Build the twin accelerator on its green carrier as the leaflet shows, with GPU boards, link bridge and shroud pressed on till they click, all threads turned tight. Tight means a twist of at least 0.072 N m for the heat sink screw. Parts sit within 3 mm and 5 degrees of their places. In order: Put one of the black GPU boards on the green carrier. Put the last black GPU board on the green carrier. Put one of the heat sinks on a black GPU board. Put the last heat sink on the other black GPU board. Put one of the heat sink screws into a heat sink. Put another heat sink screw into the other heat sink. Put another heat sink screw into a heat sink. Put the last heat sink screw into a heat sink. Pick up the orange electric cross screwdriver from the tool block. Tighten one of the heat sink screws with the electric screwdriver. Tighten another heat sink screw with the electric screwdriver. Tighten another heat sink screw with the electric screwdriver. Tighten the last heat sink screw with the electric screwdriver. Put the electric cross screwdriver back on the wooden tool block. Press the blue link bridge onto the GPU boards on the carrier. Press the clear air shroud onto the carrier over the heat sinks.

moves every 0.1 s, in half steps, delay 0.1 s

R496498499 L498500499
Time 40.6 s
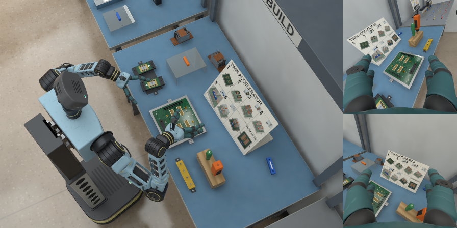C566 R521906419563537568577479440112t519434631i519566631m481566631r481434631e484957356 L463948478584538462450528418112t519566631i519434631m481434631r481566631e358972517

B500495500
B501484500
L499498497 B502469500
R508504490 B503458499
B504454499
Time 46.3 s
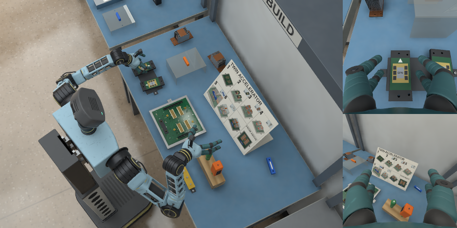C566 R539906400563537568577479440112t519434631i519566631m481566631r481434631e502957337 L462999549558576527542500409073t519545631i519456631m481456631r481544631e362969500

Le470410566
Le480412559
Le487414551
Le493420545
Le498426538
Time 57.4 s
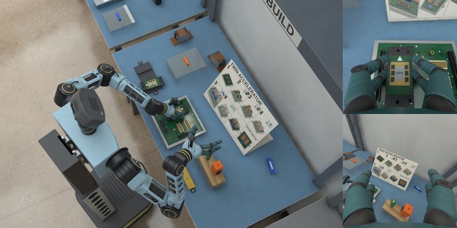C566 R539906399563537568577479440112t519434631i519566631m481566631r481434631e502957337 L510999477559576528543500410046t519531631i519469631m481466631r481534631e414952504

L498496499m500529491r500471492
Li500496500m500528492r500473493
L498496499m500527493r500474493
Lm500526493r500476494
Lm500524494r500477494
Lm500523494r500478495
Lm500522495r500480495
Lm500520495r500481496
L497498501m500519495r500483496
Lm500518496r500484497
Lm500517496r500486497
Lm500515497r500487497
Lt500503500i500497500m500511498r500492498
Lm500509499r500494499
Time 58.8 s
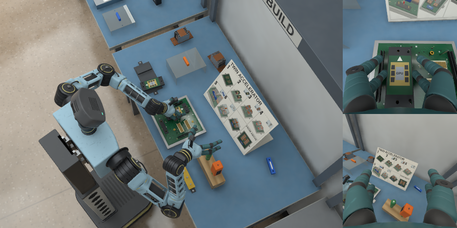C566 R539906400563537568577479440112t519434631i519566631m481566631r481434631e502957337 L510999477559576528543500410069t519542631i519458631m481465631r481535631e414952504

L496498499m500507499r500495500
Lm500505500r500497500
Lm500503500r500498500
Lm500501500r500501500
Lm500499500r500502500
Lm500498500r500504500
Lm500497500r500506500
Lm500496500r500507500
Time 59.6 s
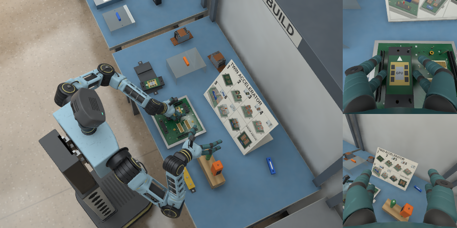C566 R539906400563537568577479440112t519434631i519566631m481566631r481434631e502957337 L510999477559576528543500410073t519545631i519456631m481463631r481538631e414952504

Lm500494500r500506500
Lm500493500
Lm500492500
Lm500491500
Lm500490500
Lm500489499
L497500503m500488499
Lm500487499
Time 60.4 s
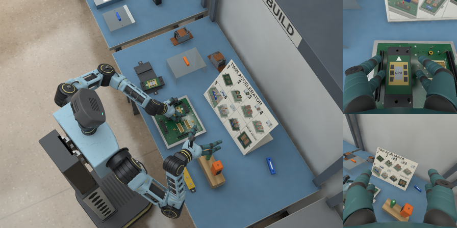C566 R539906399563537568577479440112t519434631i519566631m481566631r481434631e502957337 L511999476559576528543500410073t519545631i519456631m481460631r481545631e414952504

Lm500487499
Lm500486499
Lm500485498
Lm500484498e509482505
Lm500483498e516462513
L496500505m500483498e525442518
Lm500483498e526438516
hold
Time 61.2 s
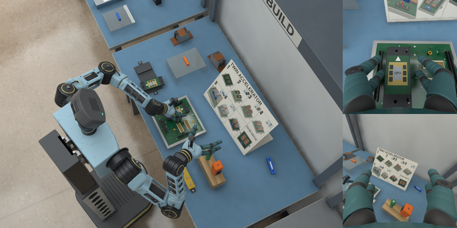C566 R539906399563537568577479440112t519434631i519566631m481566631r481434631e502957337 L511999476560575528543499410073t519545631i519456631m481458631r481545631e418945506

Lm500482497
hold
Lm500481497
hold
Lm500480497
hold
L495490509502498501500
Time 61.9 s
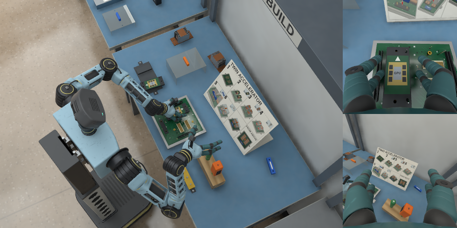C566 R539906399563537568577479440112t519434631i519566631m481566631r481434631e502957337 L511999476559576527543499410073t519545631i519456631m481457631r481545631e419942507

L492474510501496503500m500479496
L487464516499482504500
L479460522495462509500m500503500
L471468530491438512500m500513502
L466476538490422515500m500515503
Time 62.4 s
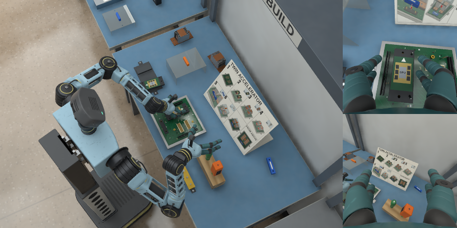C566 R539906400563537568577479440112t519434631i519566631m481566631r481434631e502957337 L508996480551579535558499419073t519545631i519455631m481445629r481545631e420940507

L461484545485412516500
L457488550483408515500
L456490552482404512500
L456490554481404510500e518492486
L456492552480404507500e513484494
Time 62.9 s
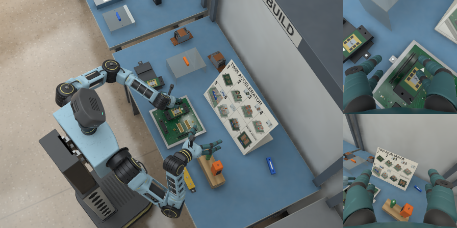C566 R539906400563537568577479440112t519434631i519566631m481566631r481434631e502957337 L500994489519586547593499464073t519545631i519455631m481454631r481545631e424941503

L456490554480406503500
L456490554478406500500
L456492554477406498500
L454496553479406494500e482496519
L456498554479406492500e474496524
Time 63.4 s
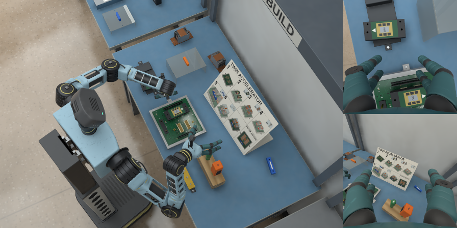C566 R539906400563537568577479440112t519434631i519566631m481566631r481434631e502957337 L491992500489593534595500531073t519545631i519455631m481454631r481545631e424940504

L456500554483406489500
L456502554484408487500
L456506552485408483500
L455510549488408482500
L456514547490408481500
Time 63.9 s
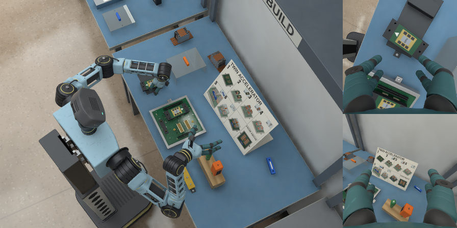C566 R539906400563537568577479440112t519434631i519566631m481566631r481434631e502957337 L481993511484598509549500587073t519545631i519455631m481454631r481545631e414942511

L456518547493408480500
L459526544495408479500
L461532541497410480500
L467532535499422480500
L473528526501438485500
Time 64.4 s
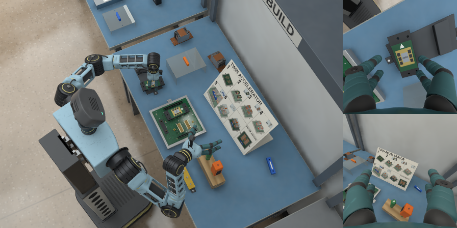C566 R539906400563537568577479440112t519434631i519566631m481566631r481434631e502957337 L474998519495600499492500600073t519545631i519455631m481454631r481545631e402946515

L483518517502458490500
L490510509
hold
hold
hold
